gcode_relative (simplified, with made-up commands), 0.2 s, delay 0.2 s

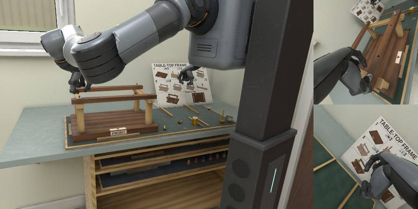R 519 -262 163, 0 -1 -100, 100 -1 0, 13, tips 18 26 108, 26 67 109, 6 44 75, -13 40 66. L 440 397 207, 0 1 -100, -61 80 0, 13, tips 17 -25 108, 26 -67 109, 6 -44 74, -13 -40 67. Base. Camera -419 670 432, 76 -58 -29, -60 -80 4

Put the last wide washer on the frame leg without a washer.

T1 G91 G1 X0.0 Y0.0 Z0.0 A0.0 B0.0 C0.0 S13.6
T2 G91 G1 X-16.7 Y-53.6 Z4.5 A-0.1 B0.2 C-7.8 S13.7
